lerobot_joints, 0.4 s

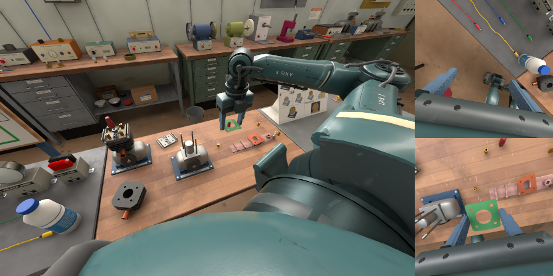R joints 113 86 -107 122 -86 94 -126, 346 -381 166, 1 -1 -100, -32 -95 0, 62. L joints 122 76 -103 106 -77 105 -137, 391 391 259, -1 0 -100, 21 -98 0, 110. Torso joints 263. Base. Head -40 45. Camera 92 -52 497, 54 -46 -71, -64 -77 0
{"right_j1.pos": 112.8, "right_j2.pos": 86.2, "right_j3.pos": -107.1, "right_j4.pos": 121.8, "right_j5.pos": -86.4, "right_j6.pos": 93.8, "right_j7.pos": -126.0, "right_grip.pos": 56, "left_j1.pos": 121.6, "left_j2.pos": 75.5, "left_j3.pos": -103.3, "left_j4.pos": 106.1, "left_j5.pos": -77.4, "left_j6.pos": 104.8, "left_j7.pos": -136.7, "left_grip.pos": 100, "t1.pos": 262.5, "forward.pos": 0.0, "left.pos": 0.0, "turn_left.pos": 0.0, "pan.pos": -40.1, "tilt.pos": 45.0}

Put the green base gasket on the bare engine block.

{"right_j1.pos": 114.9, "right_j2.pos": 67.6, "right_j3.pos": -106.3, "right_j4.pos": 121.0, "right_j5.pos": -79.0, "right_j6.pos": 91.0, "right_j7.pos": -109.4, "right_grip.pos": 56, "left_j1.pos": 121.6, "left_j2.pos": 75.6, "left_j3.pos": -103.3, "left_j4.pos": 106.1, "left_j5.pos": -77.4, "left_j6.pos": 104.7, "left_j7.pos": -136.7, "left_grip.pos": 100, "t1.pos": 262.7, "forward.pos": -0.3, "left.pos": -0.2, "turn_left.pos": 0.0, "pan.pos": -40.0, "tilt.pos": 45.0}
